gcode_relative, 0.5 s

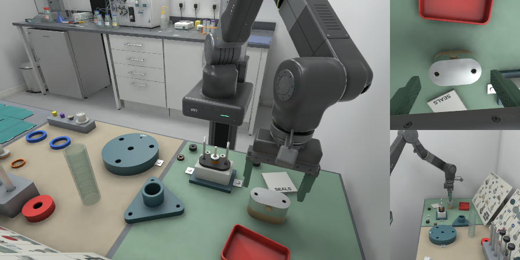R 580 249 935, 0 -1 -100, 1 -100 1, 97. Base. Camera 940 200 1279, -80 -27 -54, -34 94 2

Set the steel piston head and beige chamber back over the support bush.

G91 G1 X0.9 Y0.3 Z-40.9
